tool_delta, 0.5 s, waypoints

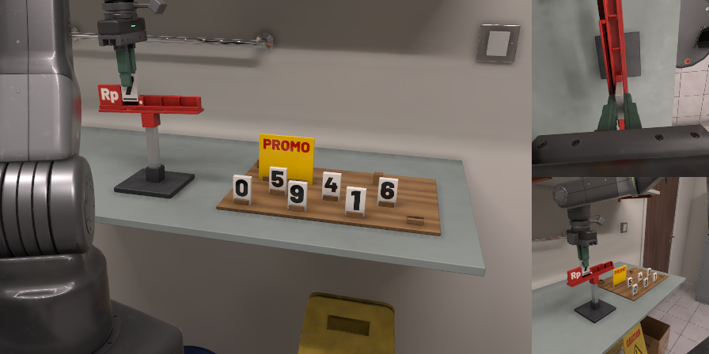R -279 192 1115, 5 100 -2, -27 0 -96, 9. Camera 419, 1 34 94, 100 -2 0

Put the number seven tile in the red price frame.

R500499516500500499517
